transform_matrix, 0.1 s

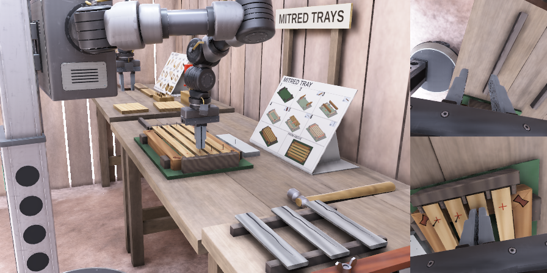R 382 -193 85, 2 3 -100, -99 12 -2, 3. L 348 429 187, 0 0 -100, 100 1 0, 35. Base. Camera -176 -1259 434, 46 85 -26, 88 -47 0
right matrix: -0.117 -0.993 0.024 0.382 -0.993 0.118 0.030 -0.193 -0.033 -0.021 -0.999 0.085; gripper: 0.003
left matrix: -0.008 1.000 0.001 0.348 1.000 0.008 0.001 0.429 0.001 0.001 -1.000 0.187; gripper: 0.035
base: 0.000 0.000 0.000

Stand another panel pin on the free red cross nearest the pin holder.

right matrix: -0.117 -0.993 0.024 0.382 -0.993 0.117 0.030 -0.193 -0.033 -0.020 -0.999 0.075; gripper: 0.000
